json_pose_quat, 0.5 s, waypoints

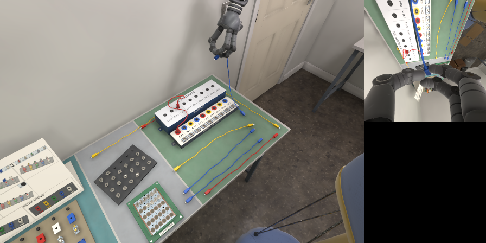R 523 -686 381, 27 50 -82, -67 71 21, 0, tips 0 -11 159, 15 16 162, -15 0 156. Base. Camera 494 119 921, 15 -60 -79, -98 -20 -4
{"arm": {"position": [0.523, -0.686, 0.381], "rotation": [0.222, -0.325, 0.898, 0.198], "gripper": 0.000, "thumb": [0.000, -0.011, 0.159], "index": [0.015, 0.016, 0.162], "middle": [-0.015, 0.000, 0.156]}, "base": [0.000, 0.000, 0.000]}

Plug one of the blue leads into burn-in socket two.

{"arm": {"position": [0.523, -0.582, 0.238], "rotation": [0.273, -0.493, 0.823, 0.064], "thumb": [0.000, 0.007, 0.146], "index": [0.015, -0.010, 0.145], "middle": [-0.015, -0.008, 0.151]}, "base": [0.000, 0.000, 0.001]}
